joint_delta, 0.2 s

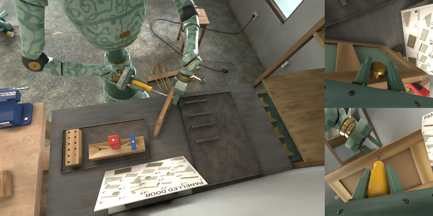R joints 10 34 -72 99 72 49 123, 374 -56 232, 87 49 2, 48 -84 -23, 31. L joints 48 14 -57 74 74 -82 -82, 527 31 232, 23 -36 -91, 45 -79 42, 30. Torso joints 558. Base. Camera 743 -330 961, -27 34 -90, 62 78 11

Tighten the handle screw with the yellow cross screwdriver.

R491507501507488505485490 L499500499502503499501471 B500500500
